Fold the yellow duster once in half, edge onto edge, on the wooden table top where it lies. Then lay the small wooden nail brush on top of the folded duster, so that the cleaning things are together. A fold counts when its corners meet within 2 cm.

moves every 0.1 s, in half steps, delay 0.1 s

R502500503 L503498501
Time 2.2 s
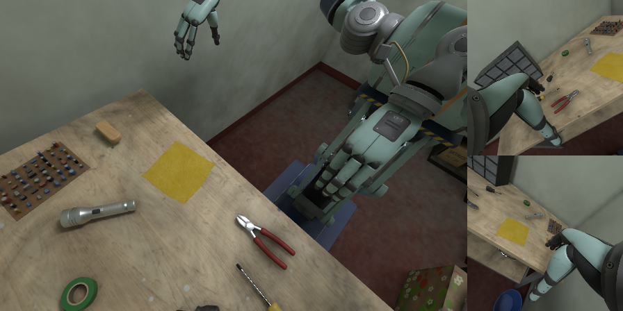C556 R485587398501600500430501428096t515488623i521606624m504606625r487607622e557544480 L558582301500600499569501573096t515512623i521394624m504394625r487393622e631541260

L502498503m500502500
Li498500500m500519499r500511501
Li496500500m500544485r500542494
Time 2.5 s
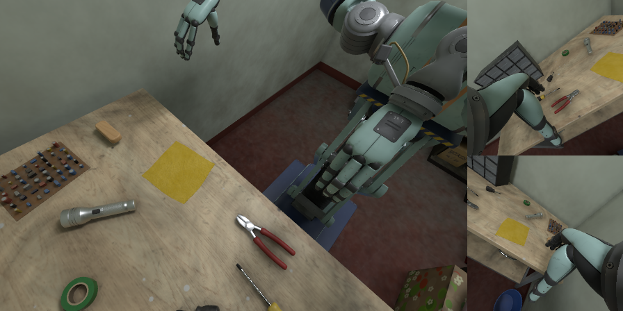C556 R485587398501600500431501428096t515488623i521606624m504606625r487607622e557544480 L558582301500600499569501572096t515512623i521394624m504394625r487393622e631541260

Li495500500m502556462r502564467
Li496500500m502543456r503553448
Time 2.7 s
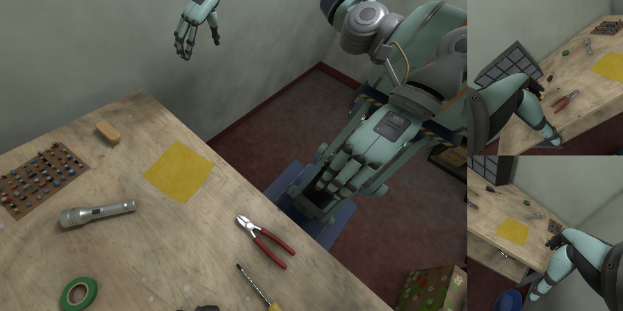C556 R485587398501600500431501428096t515488623i521606624m504606625r487607622e557544480 L558582301500600499569501572093t515512623i519394624m504414623r487408622e631541260

Lm502520467r503526454
Lr501504475
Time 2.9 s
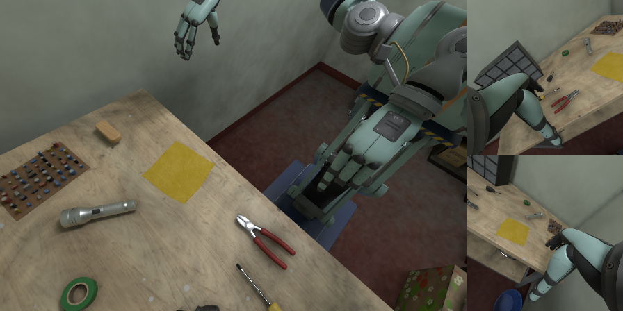C556 R485587398501600500431501428096t515488623i521606624m504606625r487607622e557544480 L558582301500600499569501572074t515512623i516395624m505452592r489456593e631541260

Lm500502493r500500492
Lm500500495r500500496
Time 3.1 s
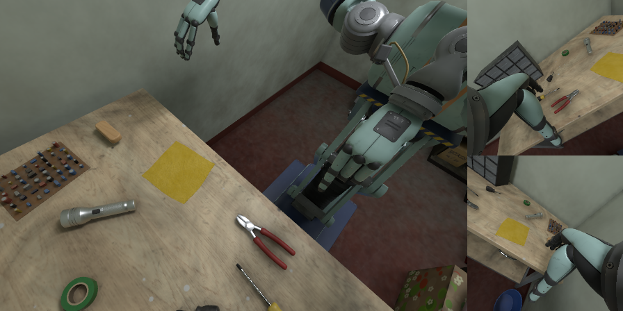C556 R485587398501600500431501428096t515488623i521606624m504606625r487607622e557544480 L558582301500600499569501572072t515512623i515395624m506457579r490460570e631541260

Rm500498500
Ri498500500m500481499r500489501
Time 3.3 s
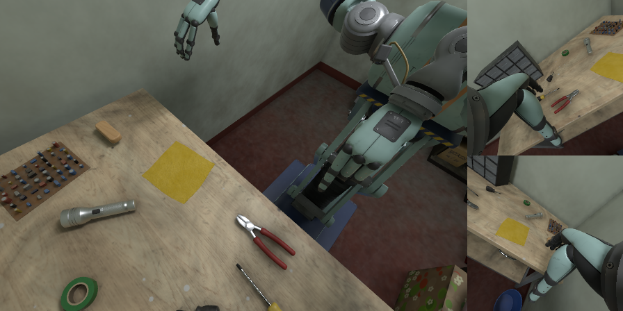C556 R485587398501600500431501428096t515488623i521606624m504606625r487607622e557544480 L558582301500600499569501572072t515512623i515395624m506457576r490460568e631541260

Ri496500500m500456485r500458494
Ri495500500m502444462r502436467
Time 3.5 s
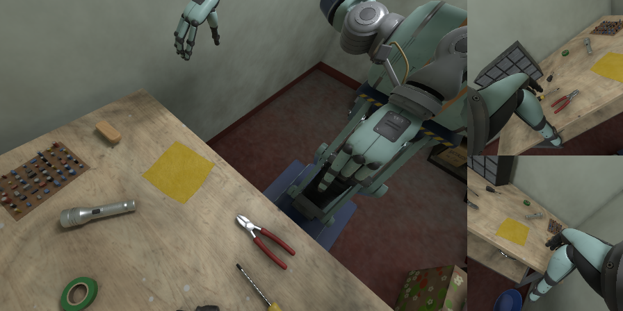C556 R485587398501600500431501428096t515488623i521606624m504602625r487605622e557544480 L558582301500600499569501572072t515512623i515395624m506457574r490460566e631541260

Ri496500500m502457456r503447447
Rm502480467r502475456
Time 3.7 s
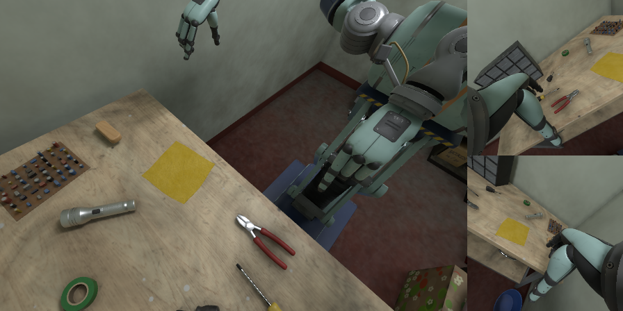C556 R485587398501600500431501428081t515488623i518606624m504563611r488565615e557544480 L558582301500600499569501572072t515512623i515395624m506456574r490460566e631541260

Rr501495477
Rm500498493r500499493
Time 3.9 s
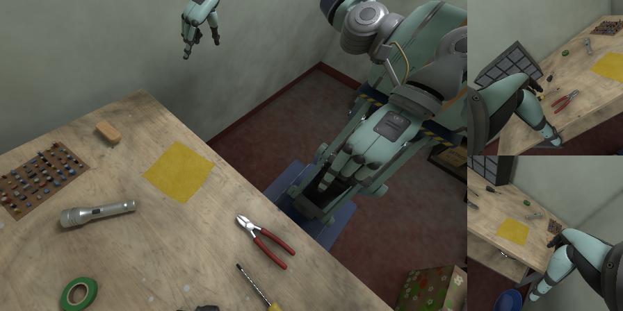C556 R485587398501600500431501428072t515488623i516605624m506544582r490540575e557544480 L558582301500600499569501572072t515512623i515395624m506456574r490460566e631541260

Ri500497501m500500495r500500494 Li500503501
R501504497498500497500t500503501i500492502r500501496 L493504507506498505500t500496501i500509502
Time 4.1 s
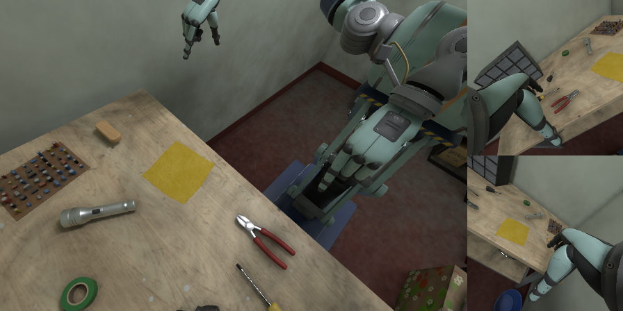C556 R485587398501600500431501428072t515488623i515605624m506543578r490539570e557544480 L558582301500600499569501572072t515512623i515395624m506456574r490460566e631541260

R495514486493500490500t500507501i500488501 L481516515515498511500t500493501i500512501
R490528475490502485500t500510501i500488500 L465528524521496517500t500490501i500512500
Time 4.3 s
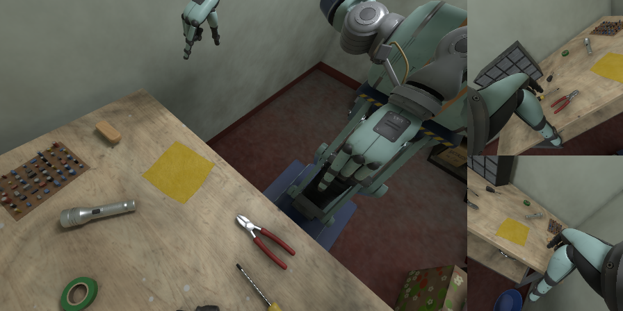C556 R485587398502600500430501428070t515488623i515602625m506543574r490540567e556544480 L557583301499600500569501573070t515512623i515398625m506456574r490460566e631542260

R485538464490502482500t500511501i500489500 L453540530523496518500t500490501i500511500
R482544456490502482500t500511500i500490500 L440548537523496518500t500489500i500510500
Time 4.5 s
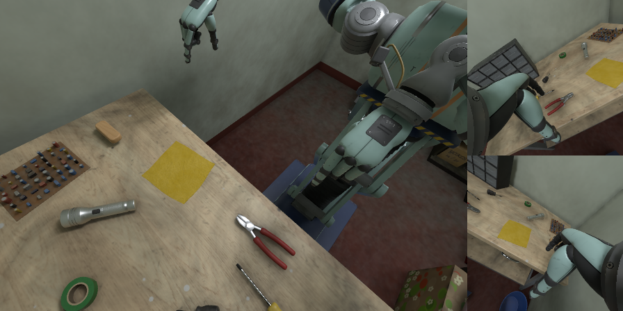C556 R484590395507600496430502428059t515494624i516593625m506544574r490540566e553545479 L554585303493599508568499574059t515506624i516407625m506456574r490460566e630546259

R481550452489500484500t500511500i500489500 L434552541523496518500t500489500i500511500
R482552449490500485500t500511500i500489500 L431554545524494520500t500489500i500511500e469568514
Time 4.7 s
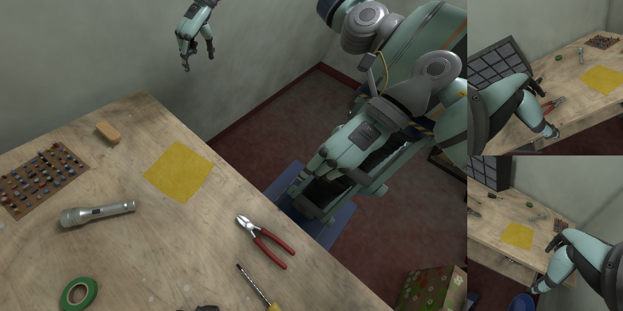C556 R483594390514599493430505429050t515501625i516587625m506544574r490540566e548548476 L547590307486598515567498574050t515499625i516413625m506456574r490460566e627551260

R485552450490502485500t500511500i500495500 L431554545524494520500t500489500i500505500e471564518
R484550448489502484500t500506500 L430556546524496520500t500494500i500501500
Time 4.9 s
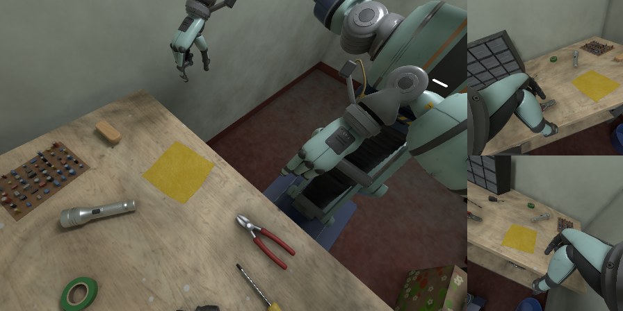C556 R481600384520597489430506429040t515507624i516580625m506544574r490540566e543552473 L539596312480595523566496575039t515493624i516420625m506456574r490460566e623558262

R482554449489502484500t500508500i500491499m500500499r500500499 L431558545524496520500t500492499i500509499m500500499r500499499
R482552449490500485500t500498500i500498500m501500500r501500500 L430556543524494520500t500502500i500502500m501500500
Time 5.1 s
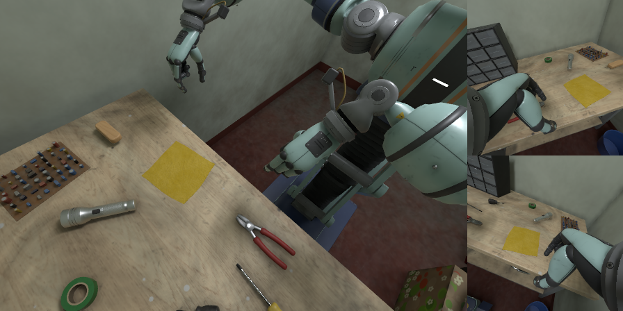C556 R479605378526596485430508429033t515513625i516578625m506544574r490540566e537556469 L532602316473591531565494576033t515487625i516422625m506456574r490460566e620564264

R483556451490500485500t500501500r501500500 L430558543523494518500t500499500
R484556453490502485500i500501501m500500501r500500501 L431560545523496518500t500499500i500499500m500500501e476570539
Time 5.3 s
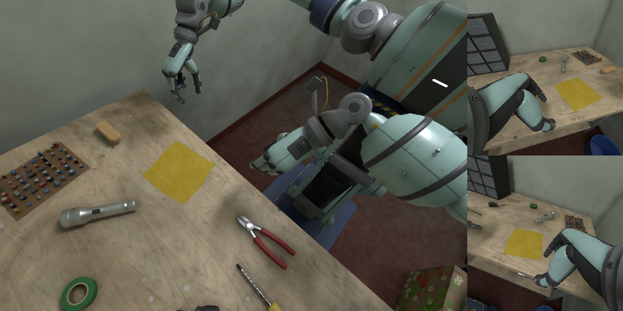C556 R477611373531593481430509429028t515516625i516573625m506544574r490540566e533561465 L524608321466586538564492576027t515484624i516427625m506457574r490459566e617571267

R484556455490502485500t501513498i501489498m500500499r499500499 L433560544524496520500t501486498i501512498m500500498r500500499e480570541
R488558457492502488500t500502500i499500500m499500500r499500500 L436562542519496516500t500499500i500499500m499500500r500500501e476566550
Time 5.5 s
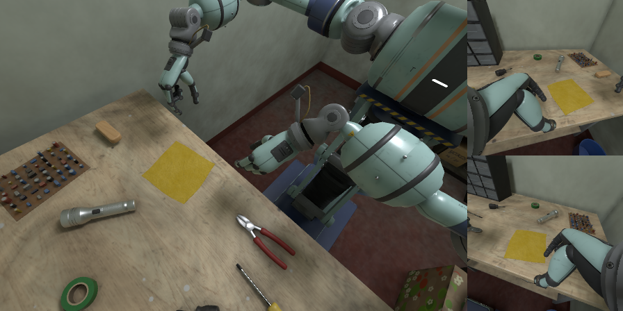C556 R475617367536591478430511429030t515514625i516575625m507544574r491540566e529566461 L516614326460581544564489577030t515485624i516425625m507457574r490459565e614578271

R487556460t500504500i500499500 L441564538t500497500i500501500e470550559
R490552468t499497501i499507501m500500501 L449558535t499504501i499493501e469534560
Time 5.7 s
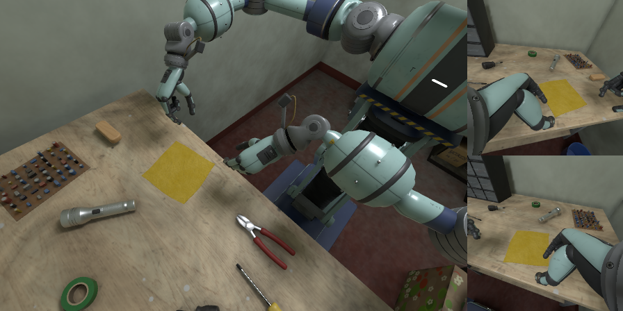C556 R474623362541588475431512429020t516521624i516569625m506544573r490540566e526571456 L509620330455575549563487576019t516478623i516432624m506457573r490459565e612585276

R495546475 L459552528m500500501e474526554
R497536482 L470540520
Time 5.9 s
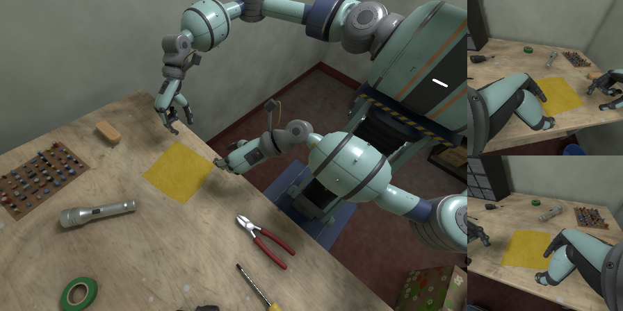C556 R472629358541588475431512429024t515519624i516573625m506544574r490540566e524575452 L503627334454574550563487576024t515481624i516427625m506457574r490459566e609588282

R498524490t500499500 L481530515t500501500
R501516494500500500500 L491518508i500499500
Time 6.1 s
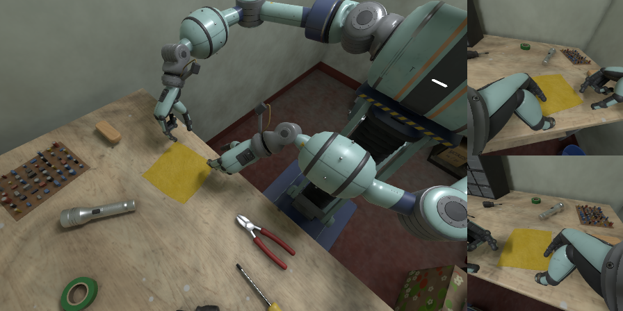C556 R472633356541588475430512429026t515518625i515575626m506544574r490540566e523578450 L499631336454574550563487577026t515482624i515425625m506457574r490459566e607590287

L498508504
L502500503
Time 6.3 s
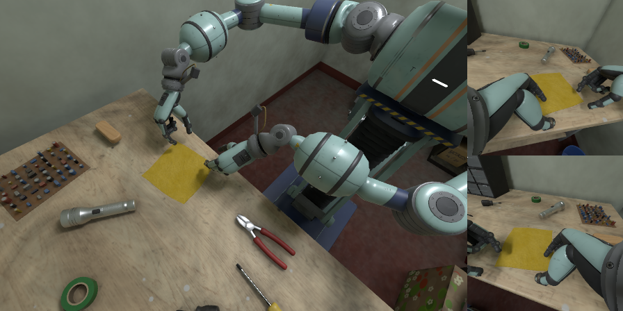C556 R471635355541588475431512429026t515518625i515575626m506544574r490540566e522579449 L497634337454574550563488577026t515482624i515425625m506457574r490459566e606591289

hold
hold
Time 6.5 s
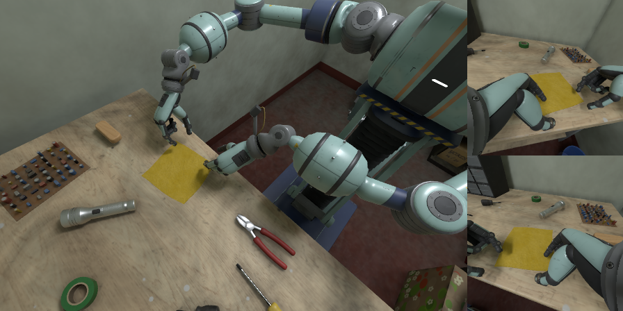C556 R471635355541588475431512429027t515518625i515575626m506544574r490540566e522579449 L497634337454574550563488577027t515482624i515424625m506457574r490459566e606591289

hold
hold
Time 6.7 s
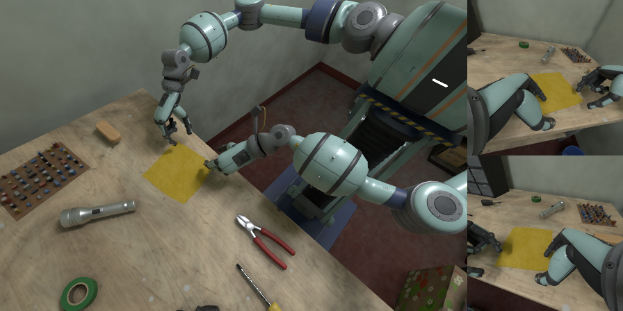C556 R471635355541588475431512429027t515518625i515575626m506544574r490540566e522579449 L497634337454574550563488577027t515482624i515424625m506457574r490459566e606591289

R503496505 L504496502
L507496503
hold
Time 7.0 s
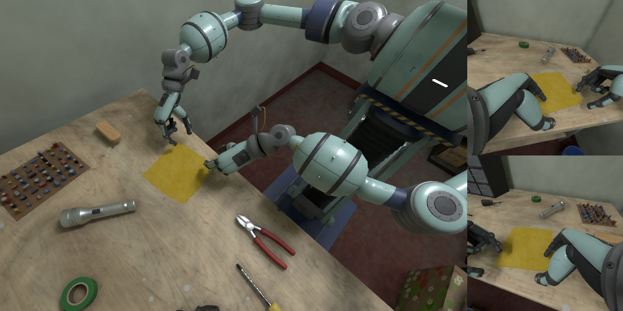C556 R471635355541588475431512429027t515518625i515575626m506544574r490540566e522579449 L497634337454574550563488577027t515482624i515424625m506457574r490459566e606591289

hold
hold
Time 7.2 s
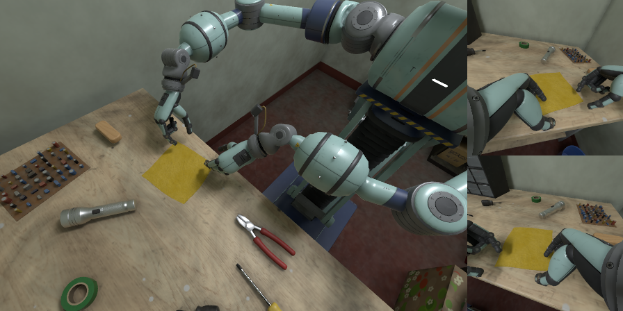C556 R472635355541588475431512429027t515518625i515575626m506544574r490540566e523579449 L498634337454574550563488577027t515482624i515424625m506457574r490459566e606591289

R501514504 L499514503
R499528506 L497528502
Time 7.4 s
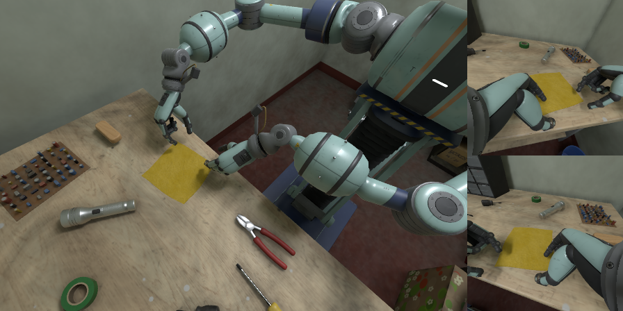C556 R472635355541588475431512429027t515518625i515575626m506544574r490540566e523579449 L498634337454574550563488577027t515482624i515424625m506457574r490459566e606591289

R498532504 L497534502
R499528503 L499528503
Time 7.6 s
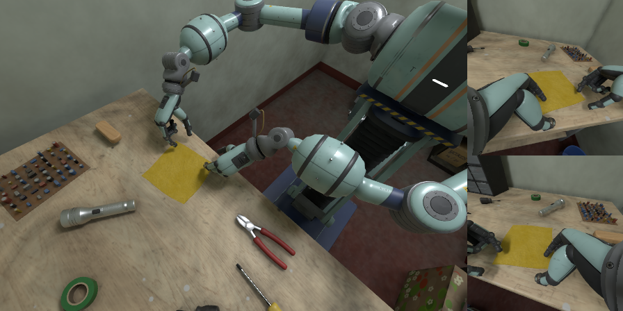C556 R471638356541588475430512429027t515518625i515575626m506544574r490540566e523580449 L497637337454574550563488577027t515482624i515424625m506457574r490459566e606593290

R502522503 L501522502
R502516503 L502514503
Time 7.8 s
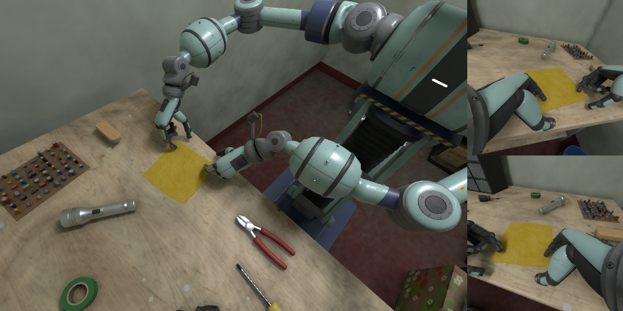C556 R471641356541588475431512429027t515518625i515575626m506544574r490540566e522581448 L497641337454574550563488577027t515482624i515424625m506457574r490459566e606595291

L504508502
hold
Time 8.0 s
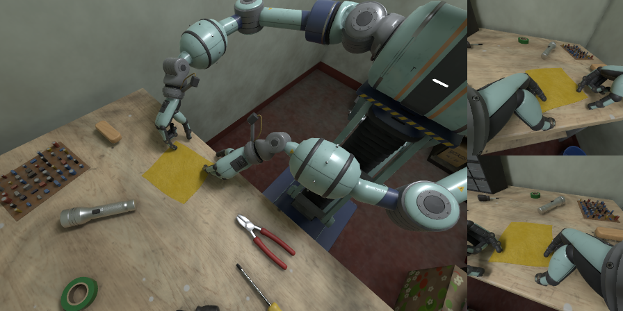C556 R471642356541588474430511429026t515518625i515575625m506544574r490540566e522582448 L497641337454574549563488577027t515482624i516424625m506457574r490459566e606596292

Li499500500
Ri499502500
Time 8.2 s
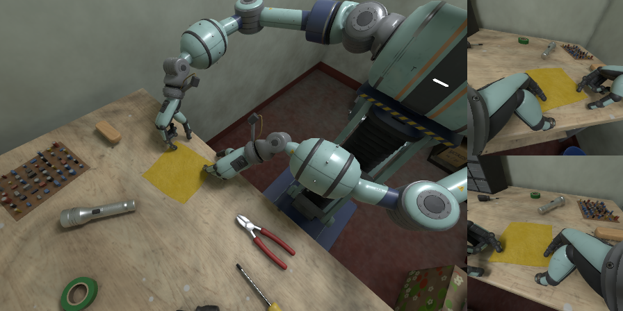C556 R471642356540588474430511429026t515518625i516575625m506544574r490540566e522582448 L497641337453573549563488577027t515482624i516424625m506457574r490459566e606596292

R505508504 Li498500500
R513506508 L511504505e498498501
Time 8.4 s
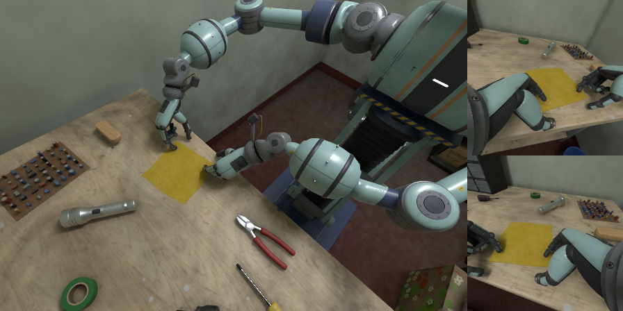C556 R471642356540588474430511429026t515518625i516574625m506544574r490540566e522582448 L496641337453573549563489577026t515482624i516425625m506457574r490459566e606596292

R521504512 L516504506e502500496
R531504517 L526504506i498500500e505502489
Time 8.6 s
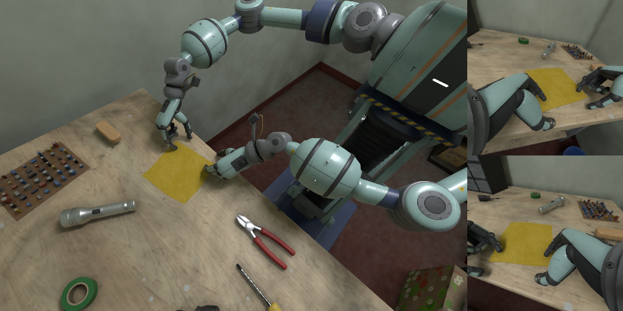C556 R472642356540588474430511429027t515518625i515577625m506544574r490540566e523581449 L497641337453573549563489577027t515482624i515424625m506457574r490459566e606596291

R540504519 L532504507
R542504519 L536504509
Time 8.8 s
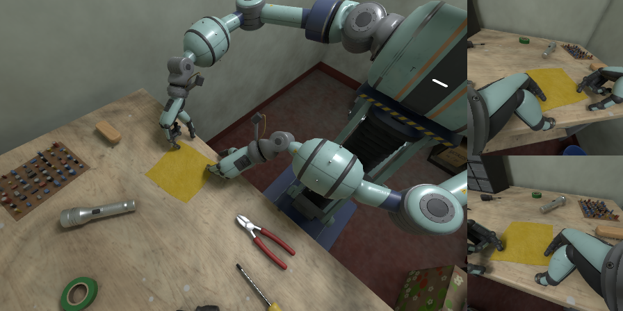C556 R475642357540588474430511429028t515518625i515577625m506544574r490540566e524580451 L500641338453573549563489577027t515482624i515424625m506457574r490459566e607596290

R541504520 L536504509
R541504520 L534504511
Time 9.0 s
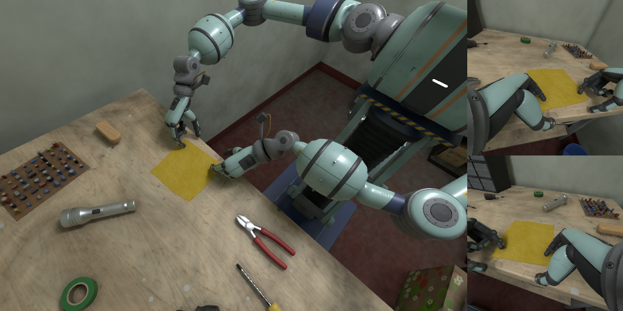C556 R479642359540588474430511429028t515518625i515577625m506544574r490540566e525577454 L503641338453573549563489577027t515482624i515424625m506457574r490459566e608596288

R542506522i499499501 L534504511
R542506522 L535504508i499501500
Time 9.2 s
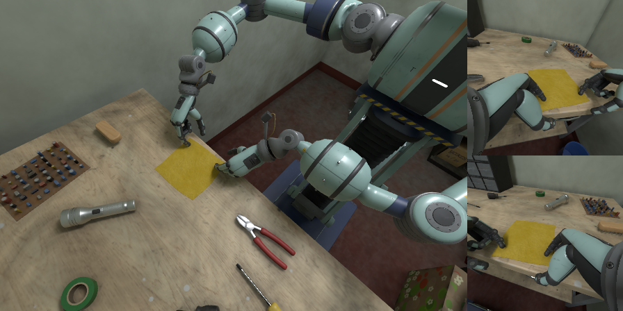C556 R482641361540588474430511429028t515518625i515577625m506544574r490540566e526575457 L506641339453573549563489577027t515482624i515423625m506457574r490459566e610597286

R541506520i499498500 L533504509
R537506518i500497500 L527506508
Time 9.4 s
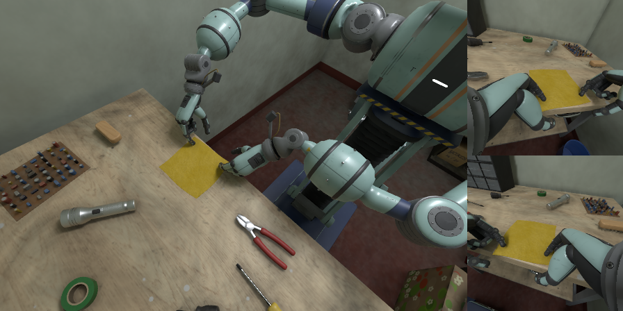C556 R486641362540588474430511429028t515518625i515578626m506544574r490540566e528572459 L509641340453573549563488577027t515482624i515424625m506457574r490459566e611598285

R527508515i500496499 L522504507i499501500
R517506510 L515504504
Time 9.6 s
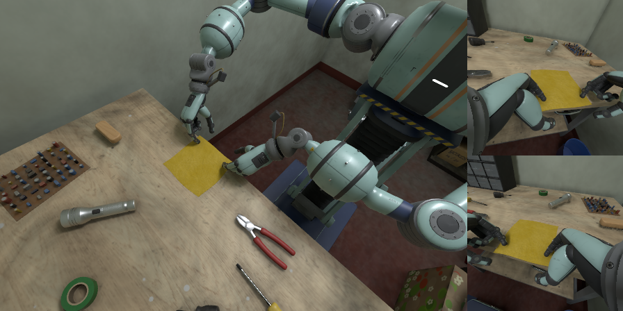C556 R489641364540588474430511429027t515518625i515577626m506544574r490540566e529569461 L511641340453573549563489577027t515482624i515424625m506457574r490459566e612599284

Li499502500
hold
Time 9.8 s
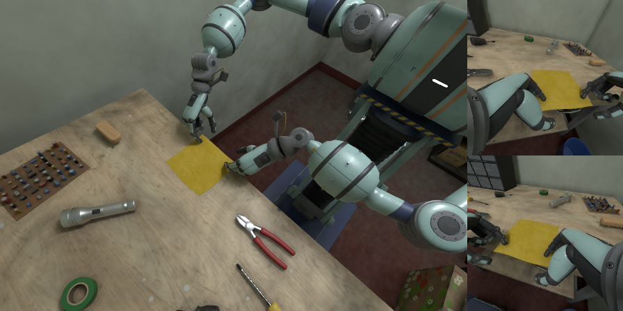C556 R490642364540588474430511429026t515518625i515575625m506544574r490540566e530568462 L512641341453573549563489577027t515482624i515424625m506457574r490459566e613599283

hold
hold
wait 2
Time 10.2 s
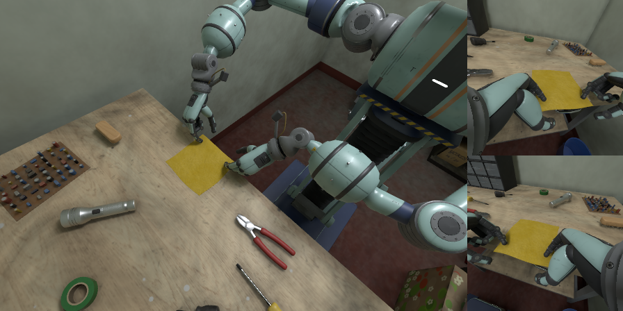C556 R490642364541588474430511429026t515518625i515575625m506544574r490540566e530568462 L512641341453573549563489577027t515482624i515424626m506457574r490459566e613599283

Ri499500500
R505504507
Re491528484
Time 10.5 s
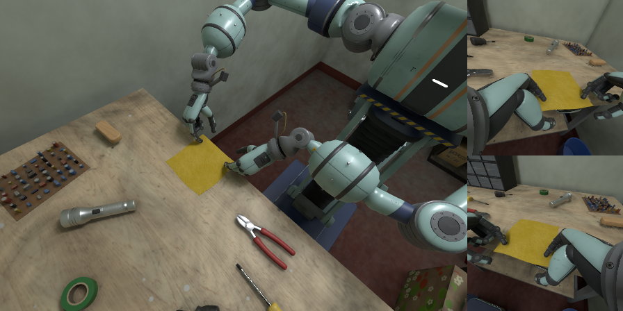C556 R490642364541588474430511429026t515518625i515575625m506544574r490540566e530568462 L512641341453573549563489577027t515482624i515424626m506457574r490459566e613599283

hold
R503506508e491528484
